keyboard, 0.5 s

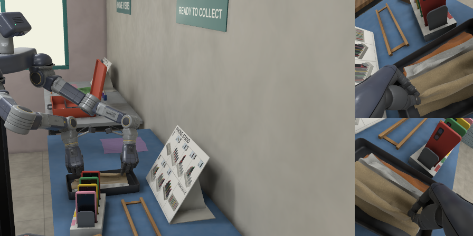R -405 762 1643, 8 95 30, 32 26 -91, 0, tips 6 45 123, 18 47 124, 6 45 65, -10 42 58, -22 41 53. L -228 766 1693, -25 95 20, -31 -27 91, 0, tips 13 -38 126, 17 -51 125, 6 -45 64, -10 -43 57, -22 -41 51. Base. Camera 820, 1 28 96, 100 -4 0

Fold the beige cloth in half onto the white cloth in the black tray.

R> d4 r30 s13 k6 l2 L> d5 r22 s14 k6 l2
